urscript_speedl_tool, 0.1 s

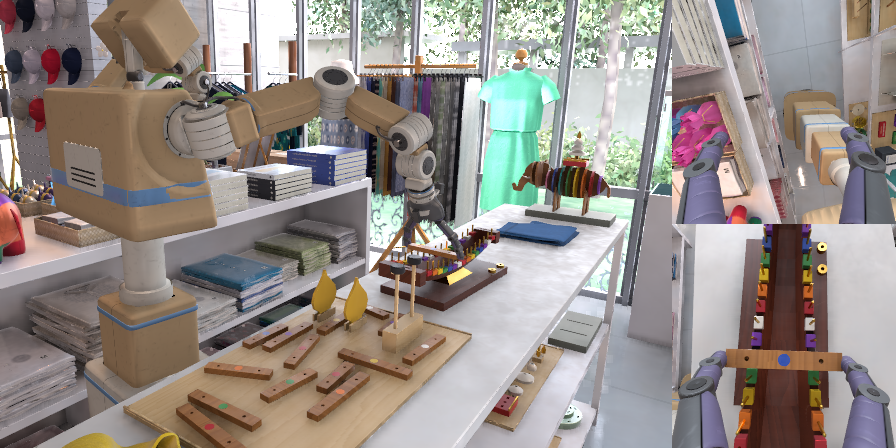R 237 388 1264, 26 91 31, 76 0 -65, 126, tips 0 -73 146, 0 72 146. L -412 243 1679, 0 100 0, 72 0 -69, 126, tips 0 75 146, 0 -74 147. Base. Camera 498, 0 25 97, 100 -1 0

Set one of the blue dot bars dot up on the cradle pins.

speedl(in_tool([-0.005, 0.002, 0.011, 0.00, 0.00, 0.00]), a=5) # right
rq_move(25) # right
set_thumb([0.000, 0.000, 0.000]) # right
set_index([0.000, 0.000, 0.000]) # right
speedl(in_tool([0.000, 0.000, 0.000, 0.00, 0.00, 0.00]), a=5) # left
rq_move(0) # left
set_thumb([0.000, 0.000, 0.000]) # left
set_index([0.000, 0.000, 0.000]) # left
set_base([0.000, 0.000, 0.00])
